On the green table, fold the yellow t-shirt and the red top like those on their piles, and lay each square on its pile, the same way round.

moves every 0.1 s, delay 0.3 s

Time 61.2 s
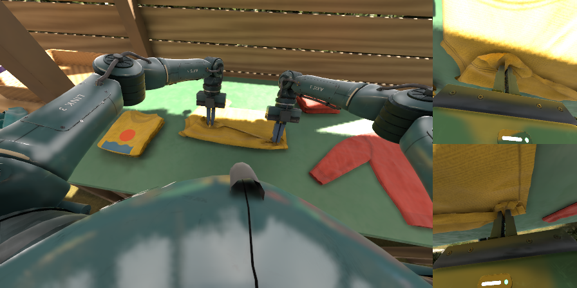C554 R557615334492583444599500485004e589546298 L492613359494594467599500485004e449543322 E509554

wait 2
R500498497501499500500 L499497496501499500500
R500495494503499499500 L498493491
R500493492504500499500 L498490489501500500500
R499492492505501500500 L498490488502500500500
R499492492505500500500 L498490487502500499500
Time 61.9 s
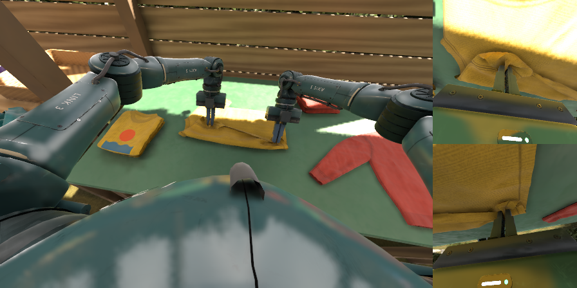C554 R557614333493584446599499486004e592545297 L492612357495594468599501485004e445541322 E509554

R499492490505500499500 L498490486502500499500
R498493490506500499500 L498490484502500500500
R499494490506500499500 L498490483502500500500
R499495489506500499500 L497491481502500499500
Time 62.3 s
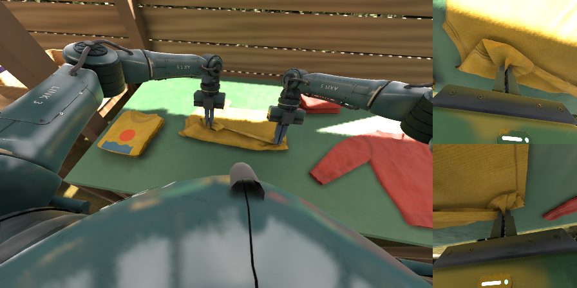C554 R557610329493588453599500485004e599541293 L491608351495596471599500485004e437537322 E509554

R498496489507500499500 L496492480503500499500e482489497
R498498488508500499500 L496494478503500499500e482488496
R499499488508500499500 L496494476503500499500
R498499488508500499500 L496495474504500500500
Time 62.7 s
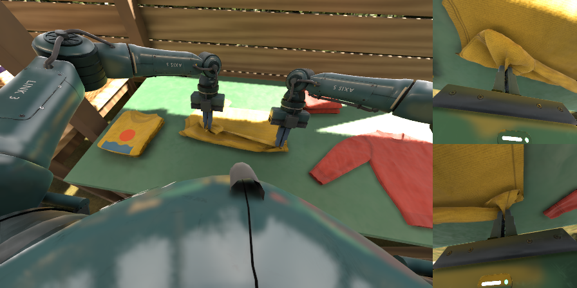C554 R556608323495593464599500485004e606538289 L490603342496597476599500485004e430532321 E509554

R498499488508500499500e511492490 L496496474505500500500
R498499488508500499500 L496497473505499499500
R498499488508500499500 L495497473505500499500
R498500488508500498500 L495498473504500499500
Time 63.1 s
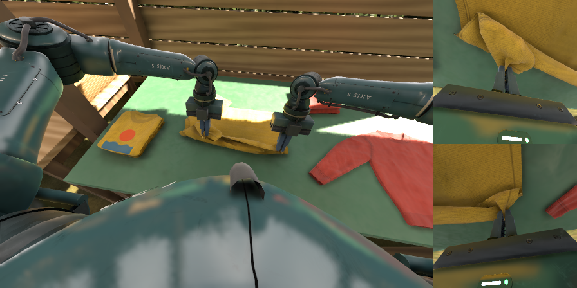C554 R555608319496597474599500485004e611536284 L488602332497598482599500485004e422528319 E509554

R498500488508500498500 L496498475504500499500
R498500488508500499500 L496500476505500500500
R498501487507500499500 L496502478505500500500
R498503488507500499500 L497504480504500499500
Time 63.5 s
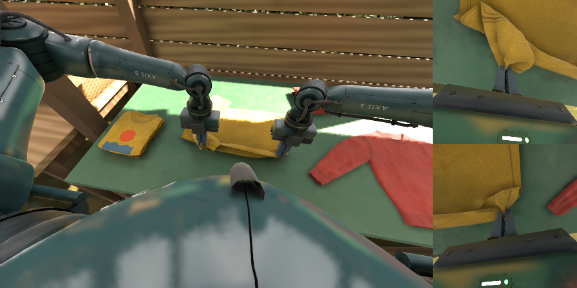C554 R554608313498599487599500485004e616534280 L487601320499599489599500485004e417526317 E509554

R498504489506500499500 L497506481504500499500
R499504489505500499500 L497508482504500499500e500499499
R499505489505500499500e504501495 L497508484503500500500
R499505489505500499500e502499497 L498507486503500500500
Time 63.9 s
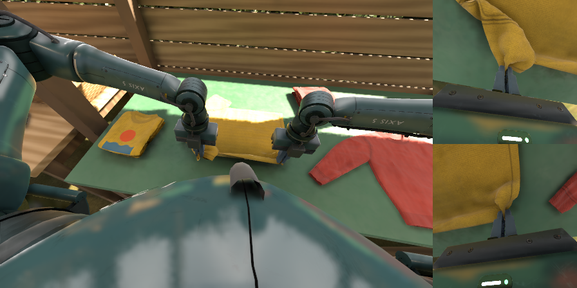C554 R553609308499600497599500485004e618534276 L485603311500600497599500485004e415525316 E509554

R498505490505500499500 L498508487503500499500
R498506490504500499500 L498509487503500499500
R499505491504500499500 L498508489503500500500
L499504493
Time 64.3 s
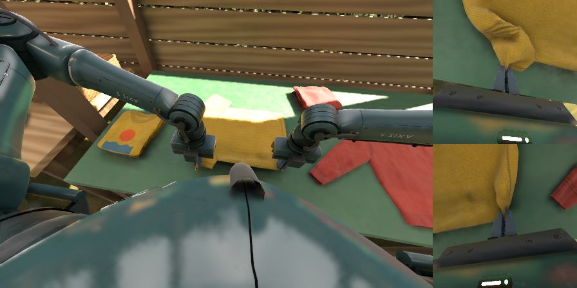C554 R553611303501600505599500485004e620535274 L484606305500600502599500485004e415525316 E509554

hold
R500500500
hold
hold
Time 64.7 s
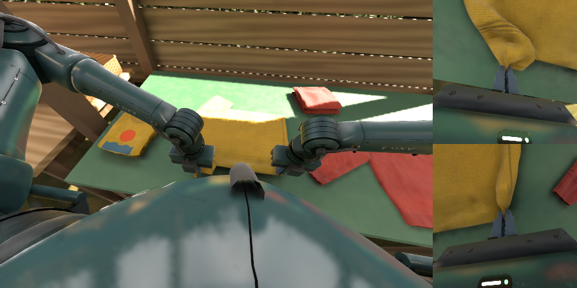C554 R553612301501600509599500485004e620536274 L484609301501600504599500485004e416527317 E509554

hold
hold
R500499500
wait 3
R501499502498500500500 L500499504499500500500
R501499504496500501500 L501497508498500500500
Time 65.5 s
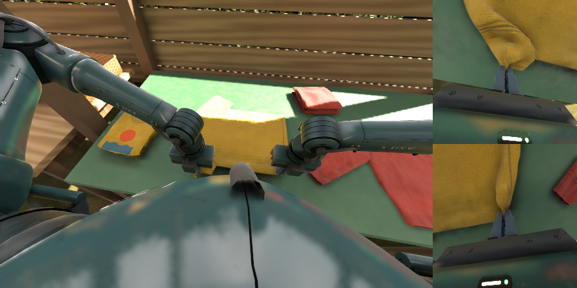C554 R553612301502600509599500485004e620535274 L484608301500600504599500485004e416527317 E509554

R501498505495500501500 L502496509497500500500
R501498505495500501500 L502496509
R501498506495500501500 L501497510498500500500
R501499506495500501500 L501497511497500501500
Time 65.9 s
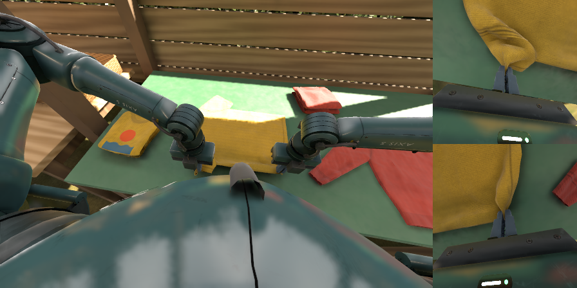C554 R553612302501600504599500485004e620535274 L484607304500600502599500485004e416526316 E509554

R501499506494500501500 L501497512496500501500
R501499507493500501500 L502497513497500500500
R501499508493500501500 L502497514497500500500
R501499508493500501500 L502498514496500501500
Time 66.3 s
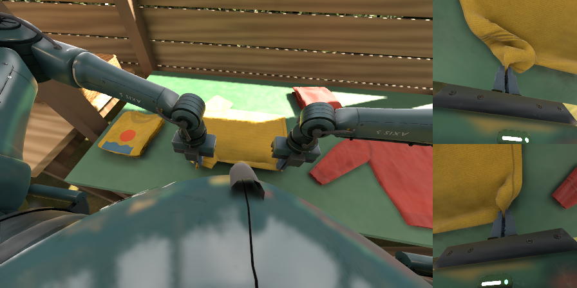C554 R553611305499600496599500485004e619535276 L485606309500600497599500485004e415526316 E509554

R502499508492500501500 L502499515496500501500
R502500508491500501500 L503500516496500501500
R501500508491500501500 L503500517495500501500
R501501509491500501500 L503500518494500501500
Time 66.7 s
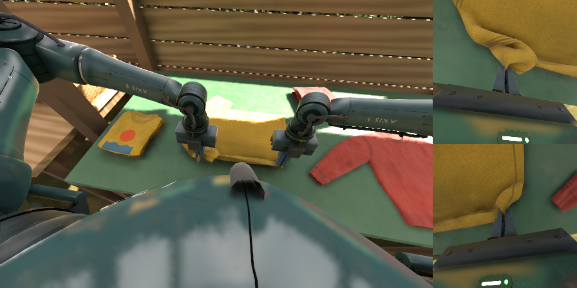C554 R554610309497599484599500485004e617535278 L485605315499600491599500485004e416526317 E509554

R501501509491500502500 L503501518494500501500
R502501509491500502500 L503502518494500501500
R502501509491500501500 L503502519494500501500
R502502509490500501500 L503502519494499501500
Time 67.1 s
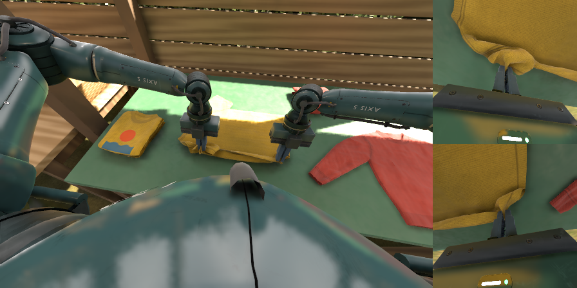C554 R554611312495595470599500485004e613537283 L487605323497598483599500485004e419529318 E509554

R501502509490500501500 L503503518494500501500
R501502508491500501500 L503504517494500501500
R502503508492500501500 L503505516495500501500
R502503508492500501500 L503505516495500501500
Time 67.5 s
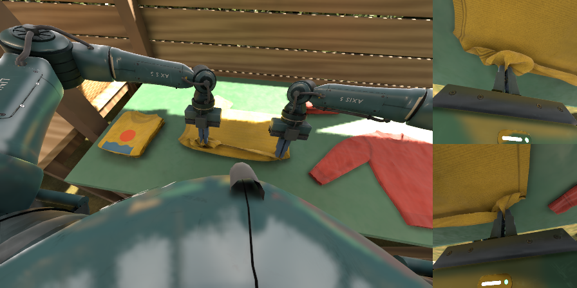C554 R555611317493589455599500485004e607539287 L488606332496596472599500485004e424532320 E509554

R502503507492500501500 L502506515495500501500
R501503506492500501500 L502507514495500501500
R501503505492500501500 L502506513496500501500
R501503505493500501500 L502505512496500501500
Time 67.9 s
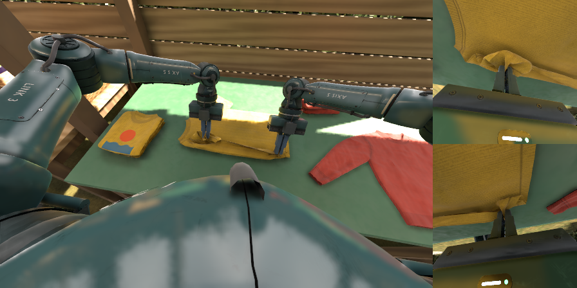C554 R556612320491584446599500484004e602543291 L489608338495593465599500485004e430536321 E509554

R501502505494500501500 L502505511497500500500
R501502504495499501500 L502506510497500500500
R501502503495499501500 L501505510497500501500
R501502503495500500500 L501504509497500501500
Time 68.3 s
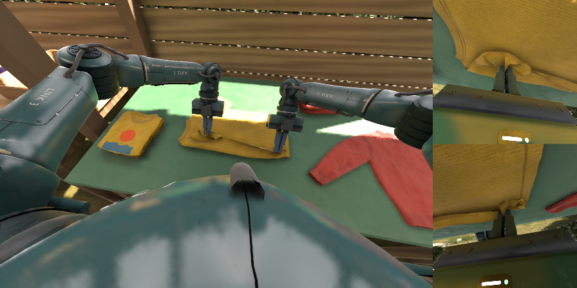C554 R556614322490577437599500484004e596546295 L490611343494591459599500485004e437540322 E509554

R500502503495500500500 L501504508497500501500
R501502503496500500500 L501504508498500501500
R501501502497500500500 L501503505499500500500
hold
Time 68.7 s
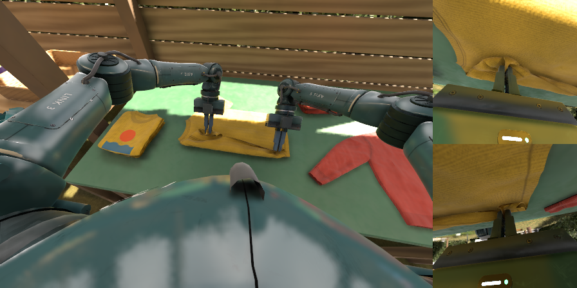C554 R556614324489572431599500485004e591549297 L490613347493589454599500485004e444543322 E509554

hold
hold
hold
hold
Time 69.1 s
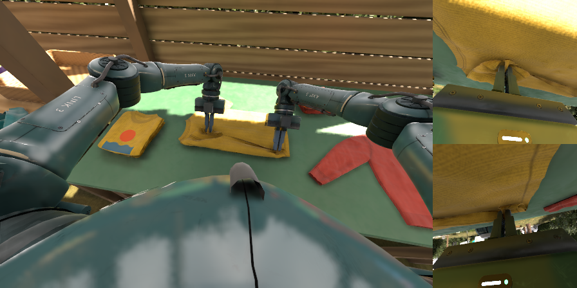C554 R556615324489570429599500485004e589550298 L491614348493588453599500485004e446544322 E509554

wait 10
R501501501500500500510 L500501501499500500510
R502501502500500500514 L500501502499500500514
R502500502 L501500502
R502500502500500500520 L501499502501500500506
R502500503 L501500502
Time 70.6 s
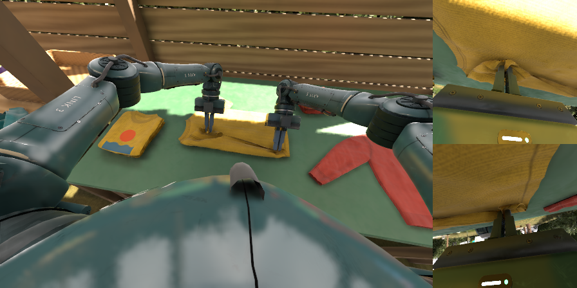C554 R556615325489570429599500485004e588550298 L491614349493588452599499485013e447545322 E509554

R502500503500500500523 L500500503500500500506
R502500503
R502500502500500500511 L501500502500500500506
R502500502 L501500502
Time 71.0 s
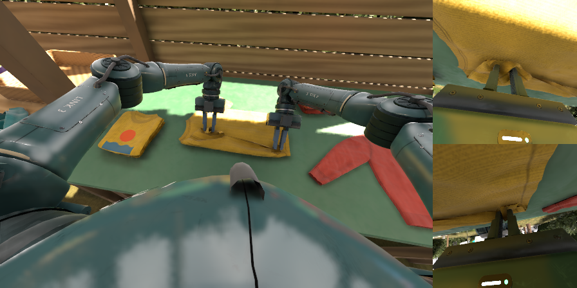C554 R557615326489570429599500484020e587550298 L491614350493588453599500485027e447545322 E509554

R502500503500500500506 L500500502500500500506
R502500503 L500501502
R502500502500500500506 L501500503500500500506
R503501502
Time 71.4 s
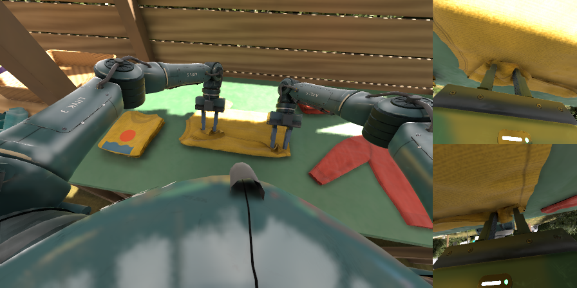C554 R558614327489570429599500484040e586550299 L491614351493588453599500485040e449545322 E509554

R502501503501500500500 L500500502
R502500505503500500500 L500500505502500500500
R502499507506500499500 L501500507504500500500
R502498509508500499500 L502499509506500499500
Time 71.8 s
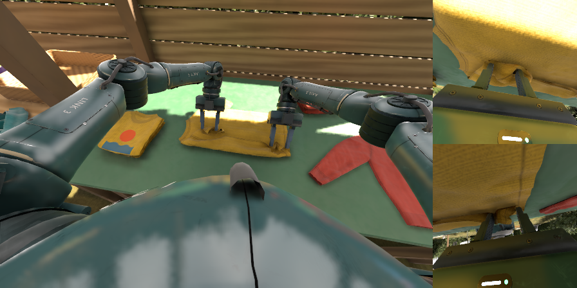C554 R559615328489570429599500484048e586550299 L491614352493588453599499485048e450545322 E509554

R502498510509500499500 L502498510507500499503
R502497511510500498500 L502497511507500499500
R502496513512500498500 L502496511508500499500
R503495515513500498500e511485497 L501494512509500499497
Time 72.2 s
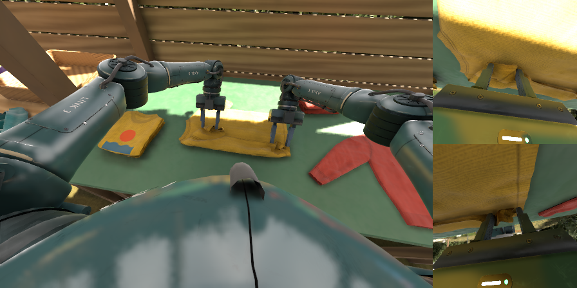C554 R560614332490577438599501484048e588548298 L492613356494591460599500485049e449544322 E509554

R504493515514500498500 L501492513509500499500e494486501
R504489516514500498500 L502490512509500498500e494485502
R504486516514500498500 L502487512509500498500
R503485515513500498500 L501487511509500499500
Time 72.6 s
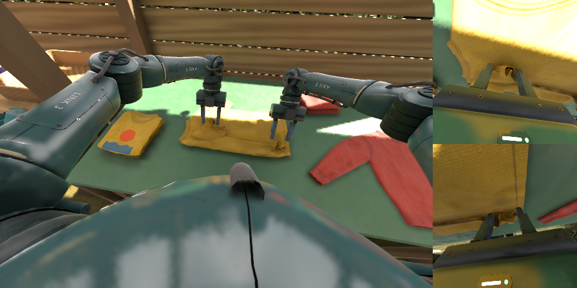C554 R562611338492588454599500485048e593541297 L493610361495596472599501485048e447539322 E509554

R504484514512500498500 L502486509508500499500
R504484513511500498500 L502486508507500498503
R503484511509500498500 L501487507507500499500
R503486510508500499500 L501488506506500499500
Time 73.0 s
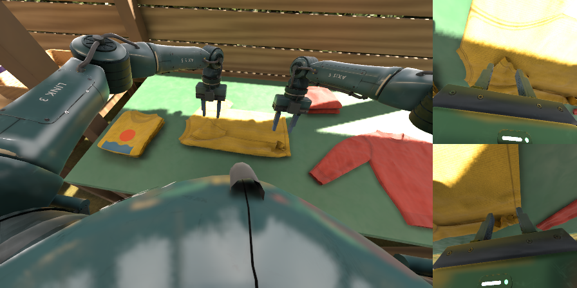C554 R563605344495596472599500485048e598535294 L493604365497599485599500484048e443533322 E509554

R502488509507500499500 L500489504504500499500
R501493505504500499500 L500493503
R500497501 L500498501501500500500
hold
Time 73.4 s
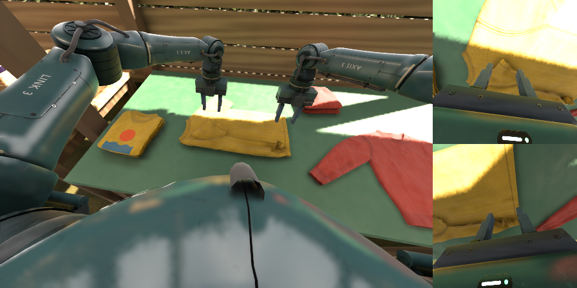C554 R564600349497599483599500485048e601531292 L494599368499600493599500485051e440529322 E509554

hold
R502501505501500500500 L502500506503500500500
R503501510503500500500 L505501513506500499500
R503502513504500500500 L506502517507500499500
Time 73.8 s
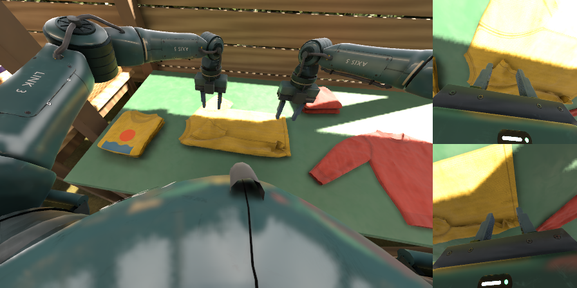C554 R564598349498599486599500485048e601530292 L494598368499600495599500485051e440529322 E509554

R504503514504500499500 L506502518508500499500
R504504515505500499500 L507503520509500498500
R504505516506500499500 L507504521510500498503
R504507516506500499500 L507505523511500498500
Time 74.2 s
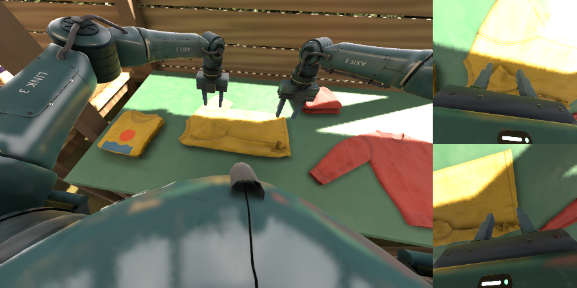C554 R566599355498600491599500485048e600531293 L496599375500600505599501485051e443529322 E509554

R504508517507501499497 L507505525512500498500
R504509517507500498500 L507507524513500498500
R504510516507500499500 L506509524513500498500
R503511515505500499500 L504511523511500498500
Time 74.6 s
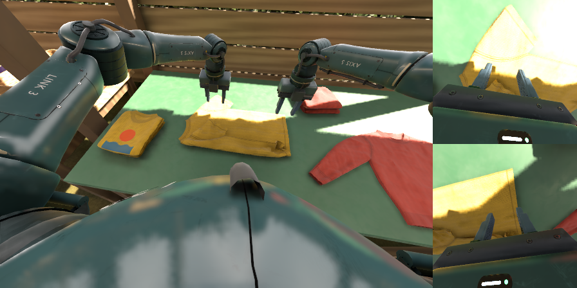C554 R568602362499600500599501484045e598533294 L499601385503598521599500485054e446531322 E509554

R503512514504500499500 L504511521508500498500
R501514512 L504513519505500499500
R501514510502500500500 L503515517504500499500
R501513508502500500500 L503516514504500499500
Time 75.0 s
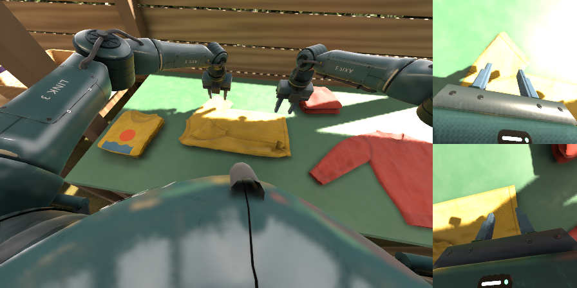C554 R569606368501600507599500485045e596536296 L501605394505593535599500485054e449535322 E509554

R501512507 L502515512503500500500
R501512506501500500500 L502513510503500500500
R501510504502500500500 L502512508
R501506502 L500507505
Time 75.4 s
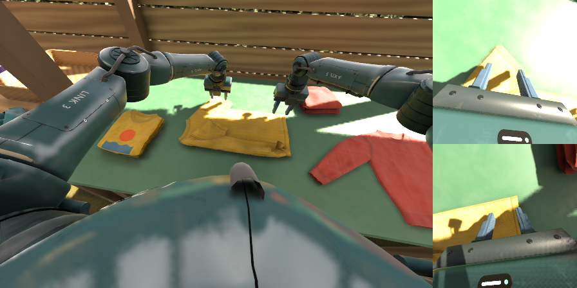C554 R569612372501599510599500485045e592539297 L502611401506591541599500485054e456543321 E509554

L500502501501500500500
hold
hold
hold
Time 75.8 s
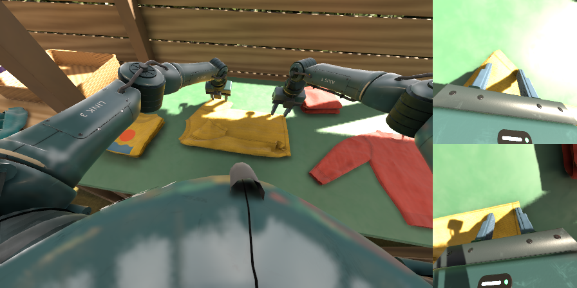C554 R570616373501599512599501484045e591541298 L502615404506590543599500485054e459546320 E509554

R500501500 L500501501
R500502501 L500502501
R500503501 L501503501
R500503500 L501504501
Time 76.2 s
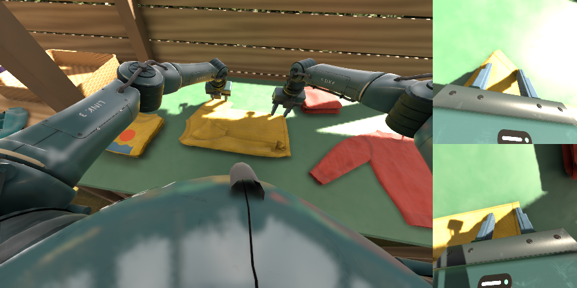C554 R570616373501599512599501484045e591541298 L502616404506590543599500485054e459546320 E509554

R500504500
R500504501 L500504500
R500503501
R500503501
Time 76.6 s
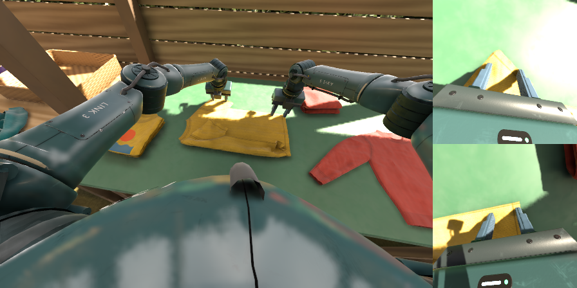C554 R570617374501599512599501484045e591542298 L503616405506590543599500485054e460547320 E509554

R500504501
R500504501
R500504501
hold
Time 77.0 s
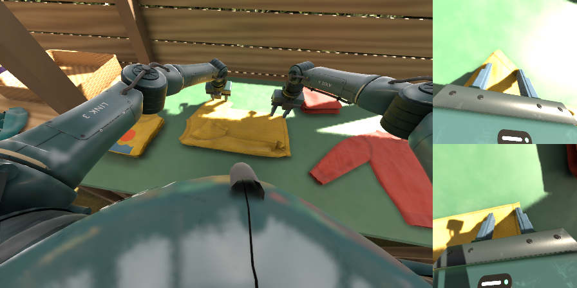C554 R570618374501599512599500484045e590543298 L503616405506590543599500485054e460547320 E509554

R500504500
R500505500500500500496 L500505500499500500496
hold
R499504500499500500492 L500504500500500500493
hold
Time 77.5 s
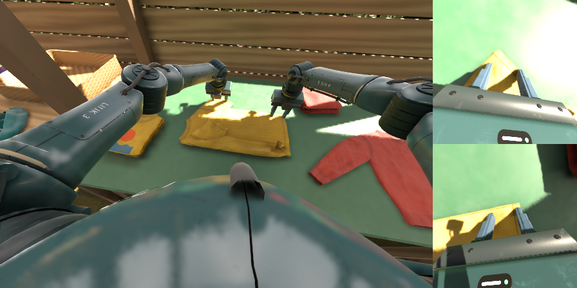C554 R570618374502599512599500484044e590543299 L503616405507590543599500485051e461547320 E509554

R498504500500500500496 L499505500499500500494
hold
R499505500500500501495 L500505500499500500494
R498505500
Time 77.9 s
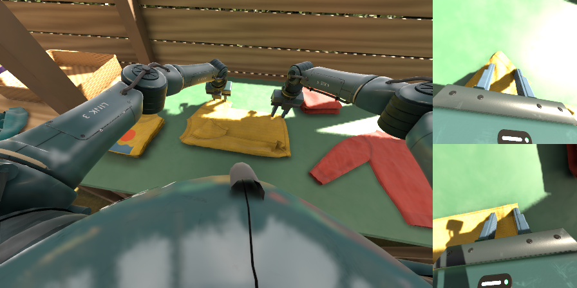C554 R570618374502599512599500484033e590543299 L503616405507590543599500485038e461547320 E509554

R499504500499500500495 L499504500500500500494
R498505500
R498505500500500500494 L499505500499500501495
R498504500
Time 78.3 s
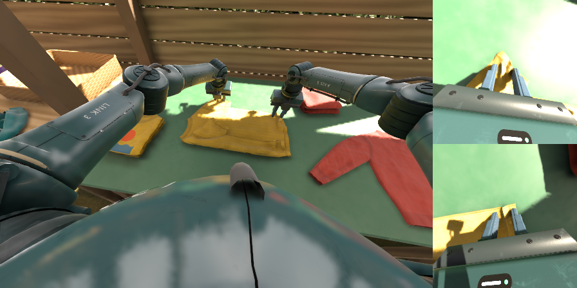C554 R569618374502599512599500484024e589543299 L503616405507590543599500485027e461547320 E509554

L500505500500500500497
R499505500
R499505500499500500495 L499505500499500500496
hold
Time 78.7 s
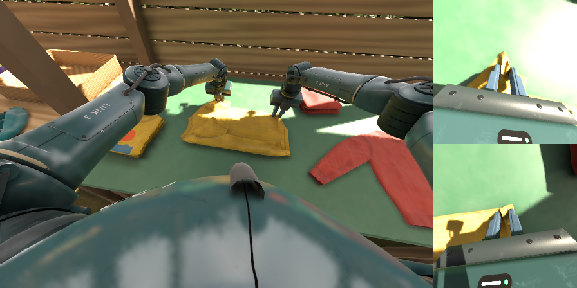C554 R569618375502599512599500484018e589543299 L503616405506590543599500485020e461547320 E509554

R499504500499500501496 L499505499499500500494
R498505500
R498505500500500500496 L499505500500500501496
hold
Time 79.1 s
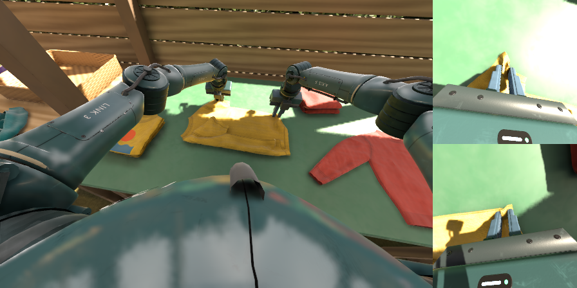C554 R568618375502599512599500484011e589543299 L503616405507590543599500485013e461547320 E509554

R499504500
L499505500499500500500
R498505500
hold
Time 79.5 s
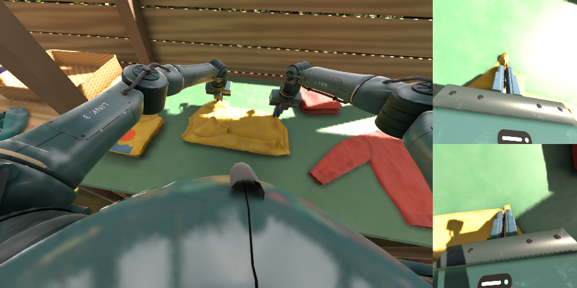C554 R568618375502599512599500484006e589543299 L503616405507590544599500485007e461547320 E509554

hold
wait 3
R499501499500499500500 L499502500500500500500
R499498498501499500500 L499498499501500500500
R500495498502500500500 L498495497
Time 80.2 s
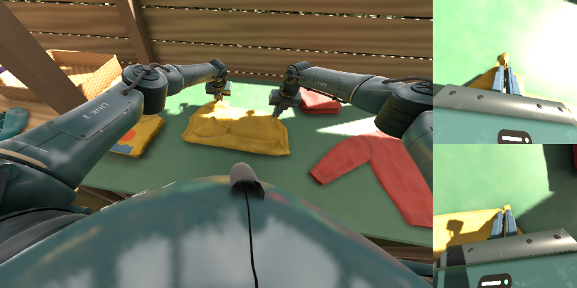C554 R568618375502599512599500484006e588543299 L503616405507590544599500485007e461547320 E509554

R500492498503500500500 L498492496502500500500
R500492497503500500500 L498491497
R500494497503500500500 L499493496502500500500
R500494496503500499500 L499493496502500500500
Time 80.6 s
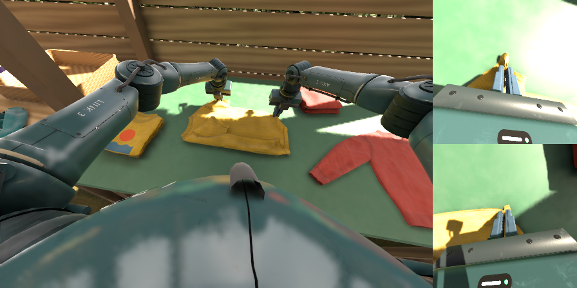C554 R567617374502599514599500485005e592541298 L502614404507589545599500485006e456544321 E509554

R500493495504500499500 L498493494502500500500
R500494494505500499500 L498492493503500500500
R500495493505500499500 L498492491503500499500
R499495494505500499500 L498492489503500499500
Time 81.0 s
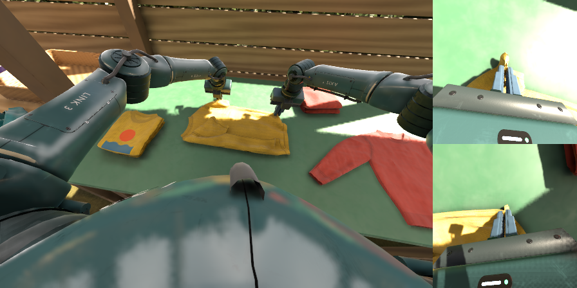C554 R567613372503598519599500485005e596538295 L502611402507588548599500485006e451539322 E509554

R499497493505500499500 L497493488504500499500
R499499493505500499500 L498493487504500499500
R499500493506500500500 L498495486504500500500
R499500493507500500500 L497497486504500500500
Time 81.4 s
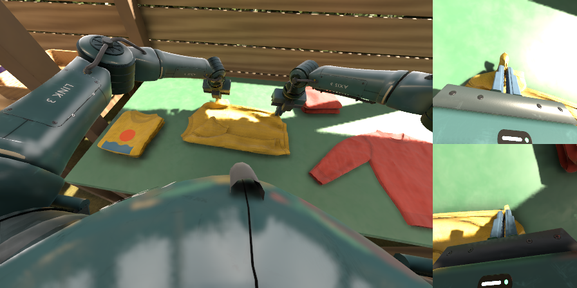C554 R567611369504596527599500485005e602536292 L501607398508585552599500485006e444533322 E509554

R500500493506500499500 L497499486505500499500
R499501494506500498500 L497500485505500499500
R499501494507500499500 L497501484506500499500
R499501493507500499500 L497501483506500499500
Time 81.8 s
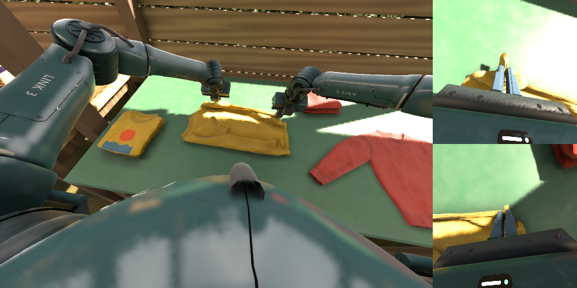C554 R567611366505593537599500485005e606535289 L500605391509580559599500485006e438529322 E509554

R500501493507500499500 L497502483506500499500
R499502494507500499500 L497502484506500499500
R499502494506500499500 L497503484506500499500
R499502493506500499500 L497502484506500499500
